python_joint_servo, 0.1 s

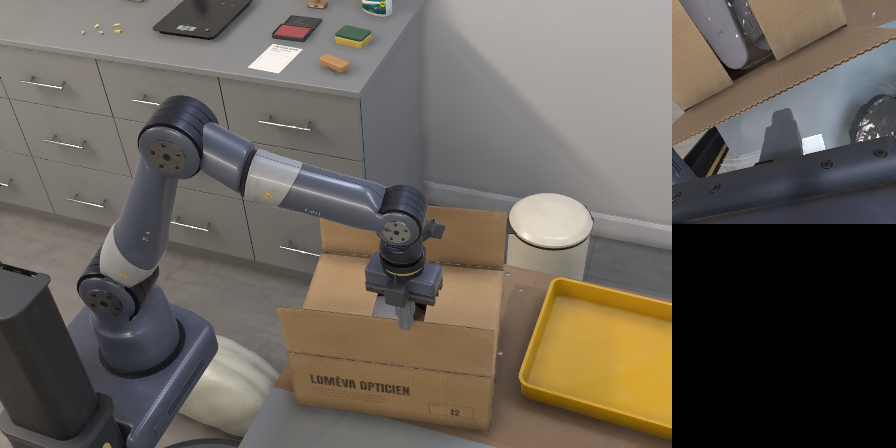R joints 81 35 69 0 76 -81, 141 -498 324, 0 0 -100, 0 -100 0, 0. Torso joints 507. Camera -689 -805 1298, 68 34 -65, 38 -92 -8
arm.servo_j([1.411, 0.612, 1.202, 0.003, 1.323, -1.411])
arm.gripper.move(0.000)
torso.move(0.507)

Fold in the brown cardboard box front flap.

arm.servo_j([1.421, 0.634, 1.251, 0.000, 1.253, -1.420])
